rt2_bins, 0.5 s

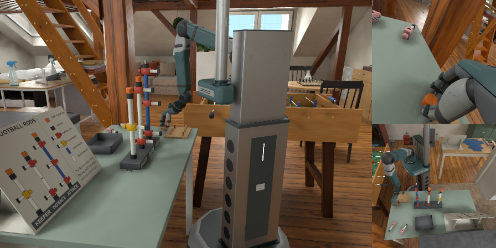R 409 289 18, -7 26 -96, 96 28 0, 16, tips 15 31 124, 21 62 125, 4 60 125. Base. Camera -1103 729 504, 90 -34 -28, -36 -93 0

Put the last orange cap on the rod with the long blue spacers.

0 119 140 194 128 128 136 252 128 128 128 128 128 128 128 128 128 128 128 128
